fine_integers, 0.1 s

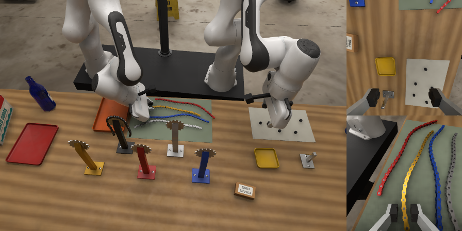R 373 26 19, -23 67 -70, 95 32 0, 20. L 471 498 170, 11 -10 -99, -99 -8 -10, 80. Camera 1008 233 857, -58 -9 -81, -14 99 -2
37283,2606,1904,-14199,-19752,-5930,1970,47135,49812,17050,-22925,21297,-2321,8000

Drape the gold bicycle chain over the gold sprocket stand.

37272,2628,1867,-14196,-19756,-5938,1270,47141,49803,17048,-22924,21300,-2321,8000
